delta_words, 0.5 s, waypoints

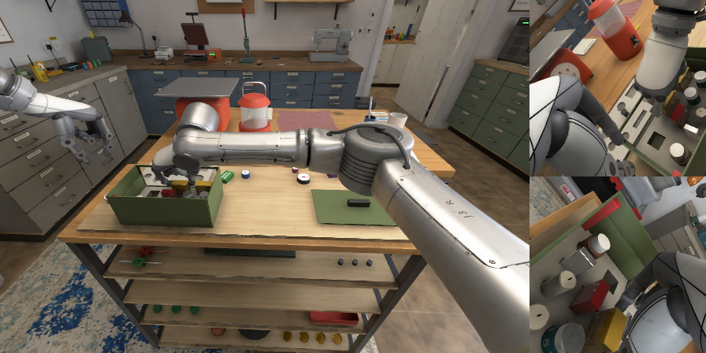R -244 390 500, 2 94 33, -100 1 4, 32, tips 13 17 134, 16 83 136, 7 48 68, -11 46 60. L -380 257 436, 0 100 0, -51 0 -86, 10, tips 15 -32 134, 16 -70 136, 7 -47 80, -11 -44 71. Base. Head 3 36. Camera 1302, 0 59 81, 100 0 0

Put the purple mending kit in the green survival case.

R right 31 up 69 away 7 tipnear 1 ccw 1 tipleft 1 close 13t501507500i500492500m499499512r500497511 L right 0 close 1t500501500i500500500m500500500r500500500 B500500500
